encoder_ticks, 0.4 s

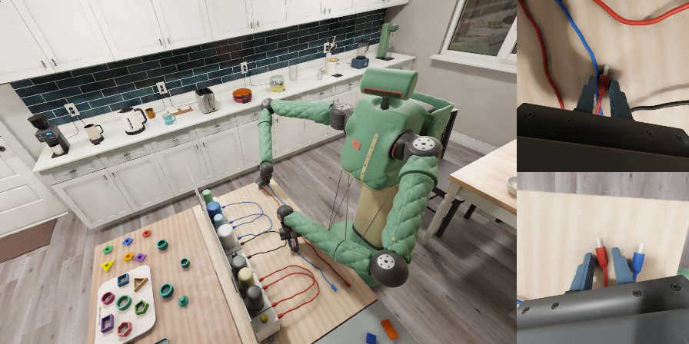R joints 85 70 -117 125 -125 81 -41, 567 -433 15, 9 -33 -94, -96 -27 0, 29. L joints 74 31 -99 109 -113 101 -37, 653 92 24, 0 39 -92, 88 -43 -18, 22. Torso joints 696. Base. Camera 1054 684 1120, -31 -72 -62, -88 47 -10
3016,2840,722,3474,621,2966,1581,29,2894,2401,923,3291,765,3199,1630,22,696,0,0,2048

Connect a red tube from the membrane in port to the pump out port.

3015,2839,722,3473,620,2967,1582,29,2891,2401,920,3288,761,3196,1630,22,696,0,0,2048
